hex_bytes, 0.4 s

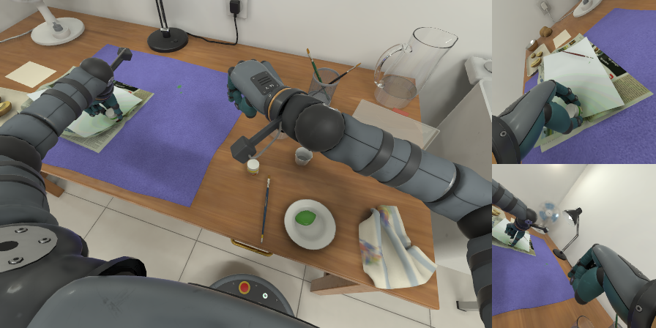R -26 316 355, -34 79 51, -43 -61 66, 0, tips 21 44 80, 17 47 124, 6 44 75, -10 40 66, -22 38 59. L -409 504 495, 4 100 7, 92 -1 -40, 20, tips 15 -28 124, 24 -61 125, 6 -65 126, -10 -43 56, -22 -42 51. Camera 1282, 0 85 52, 100 0 0

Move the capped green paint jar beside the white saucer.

800800800800800800FFF8008008008008008008008008008008008008008008007FB7D180080181478DF518047ED7F68008008007F780E7FF800800800800800800
